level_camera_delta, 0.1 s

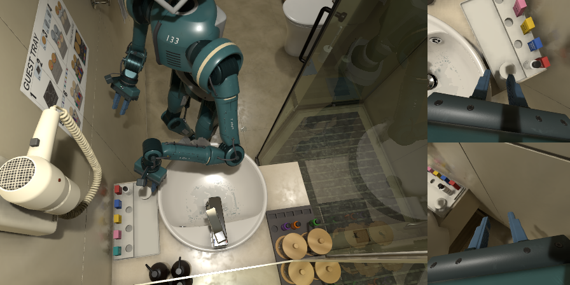R -370 930 580, -42 74 -53, -79 0 62, 35. L -218 974 263, -19 92 -34, -87 0 49, 32. Base. Camera 1912, 3 91 42, 100 -3 0

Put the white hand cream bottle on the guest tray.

R500500500500500500500 L433506501499506501500 B500500500
